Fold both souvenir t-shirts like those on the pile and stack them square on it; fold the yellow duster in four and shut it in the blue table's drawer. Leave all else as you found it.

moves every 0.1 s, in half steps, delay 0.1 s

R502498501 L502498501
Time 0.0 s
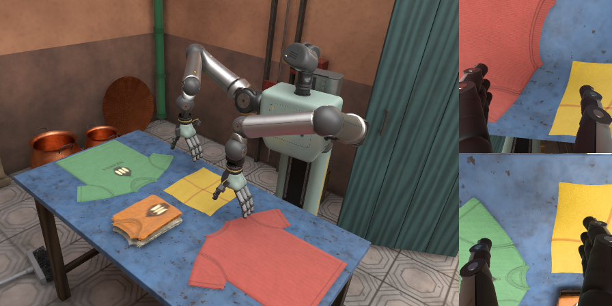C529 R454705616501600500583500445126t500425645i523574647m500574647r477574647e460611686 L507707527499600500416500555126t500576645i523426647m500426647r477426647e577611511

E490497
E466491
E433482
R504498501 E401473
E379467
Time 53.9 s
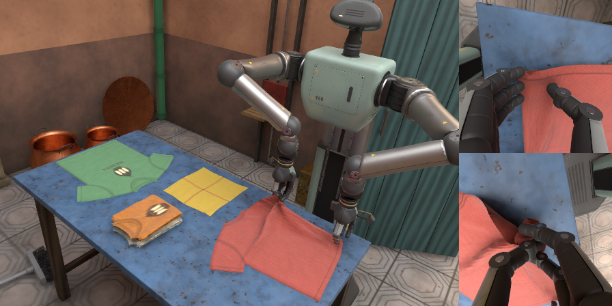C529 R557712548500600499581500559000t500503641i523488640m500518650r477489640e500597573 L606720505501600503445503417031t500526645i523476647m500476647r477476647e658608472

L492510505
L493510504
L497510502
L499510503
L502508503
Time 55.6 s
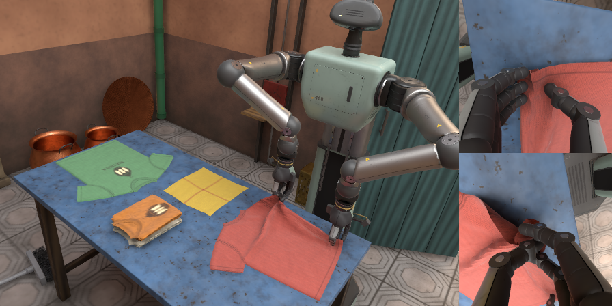C529 R557712548500600499581500559000t500503641i523488640m500518650r477489640e500597573 L603724505501600503444503417021t500521645i523482647m500482647r477482647e655611472

Lt500495500i500505500m500505500r500505500
Lt500495500i500505500m500505500r500505500
Lt500495500i500505500m500505500r500505500
Lt500495500i500505500m500505500r500505500
Lt500495500i500505500m500505500r500505500
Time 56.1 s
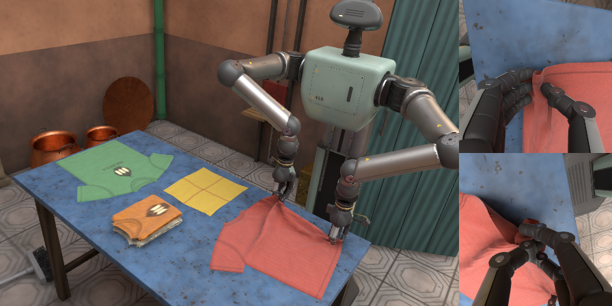C529 R557712548500600499581500559000t500503641i523488640m500518650r477489640e500597573 L603724505501600503444503417009t500516645i523489647m500489647r477489647e655611472

Lt500495500i500505500m500505500r500505500
Lt500495500i500505500m500505500r500506500
Lt500495500i500505500m500506500r500506500
Lt500499500i500505500m500506500r500506500
L503504501t500495498i500502499m500504498r500503498
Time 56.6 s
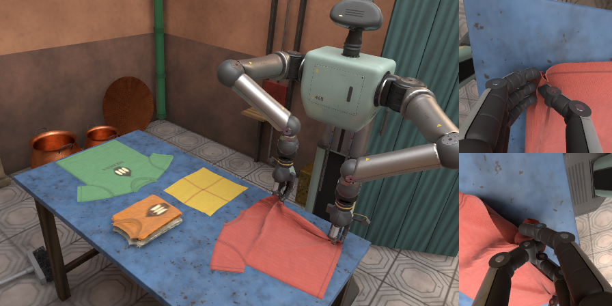C529 R557712548500600499581500559000t500503641i523488640m500518650r477489640e500597573 L603724506501600503444503417001t500512646i523496647m500494648r477496647e655611472

Lt500490496i500504498m500507497r500505497
Lt500485494i500505497m500508496r500506497
hold
hold
hold
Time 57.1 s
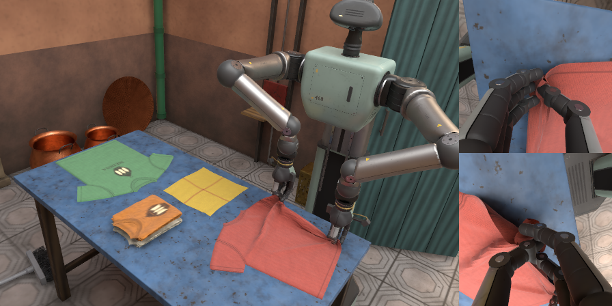C529 R557712548500600499581500559000t500503641i523488640m500518650r477489640e500597573 L603724505501600503444503417000t500511646i523502645m500493648r477501645e655611472

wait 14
R497494499500498500500 L504500502
R494490494500496500500 L506494501
R493486490500494500500 L504490499497500499500
R492486488500492500500 L502488499m500511496
R490484488500492500500 L500486500498500501500
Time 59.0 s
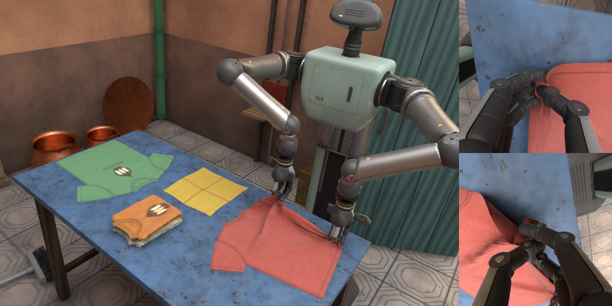C529 R556710547500600500579500561000t500503641i523488640m500518650r477489640e500596573 L604723505501600502445503417000t500510645i523503644m500492648r477502645e656610472

R488486486500492500500 L499484498
R488486482498490501500 L499484496498500501500
R485488481498490501500 L498486494497500502500
R484490479500488500500 L498488494
R483492478500486500500 L497488492
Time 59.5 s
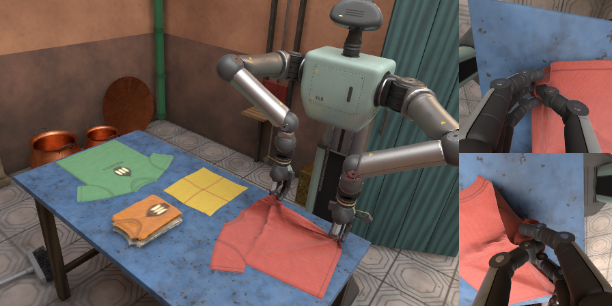C529 R553706542500600499573501568000t500503641i523488640m500518650r477489640e500592574 L603719504500600501444500417000t500509645i523503644m500491648r477503645e657608472

R481492474500484500500 L494488487
R480492473500484500500 L491488482
R479494471500484500500 L487490480
R479496471498482501500 L486492478
R479498471498482501500 L487494480498500501500
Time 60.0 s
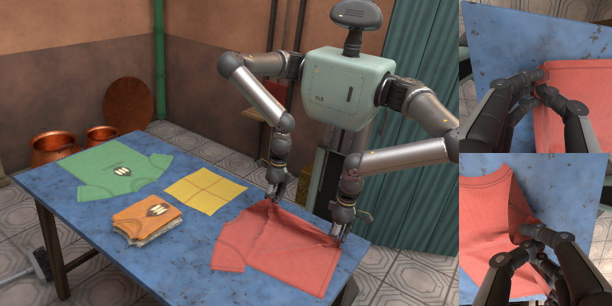C529 R547705534500600500562500578000t500504641i523488640m500518650r477489640e500590574 L601716499500600500444500417000t500509645i523503644m500491648r477503645e658606472

R477500469496482501500 L489498483497500502500
R477504469494484502500e509498492 L491500487493500504500
R477508469495484503500 L492502488491500504500
R480512470495486503500 L492502488491500504500
R480514473494486502500 L492504488493500504500
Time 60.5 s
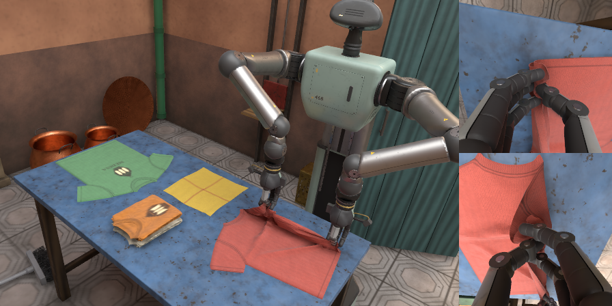C529 R541706525498600497549503587000t500504641i523488640m500518650r477488640e502589573 L598716494497600496444495417000t500509645i523503644m500491648r477503645e658605472

R482516476494486502500 L493504490493500504500
R484516479495488503500 L493504493495500503500
R488516482495492503500 L494504494
R486516483497494502500 L494504494e493496497
R487518484496494501500 L494504494
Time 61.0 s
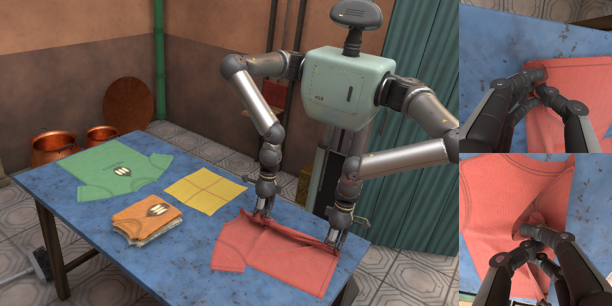C529 R536711517497600492538508592000t500504641i523488640m500518650r477488640e503592571 L596718491494599491445490417000t500509645i523503644m500491648r477503645e658606472

R490518488497494499500 L495502496
R492518491498496501500 L496504498
R493516490498496501500 L496504498
R495514492498496501500 L499504498
R497512495498496501500 L500502500
